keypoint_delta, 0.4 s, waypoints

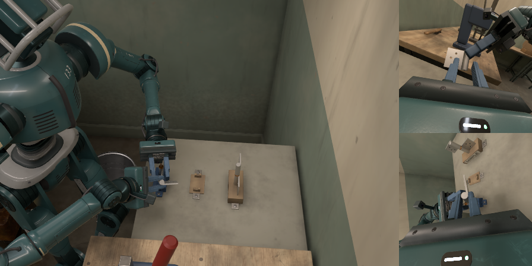R -99 997 764, 58 55 60, 5 71 -70, 15. L -98 1011 800, 15 8 -99, -98 -8 -16, 30. Base. Camera 1170, 1 72 70, 100 -2 0

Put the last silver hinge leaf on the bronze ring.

R500500502500509491499487512 L503487531503503500503503501 B500500500
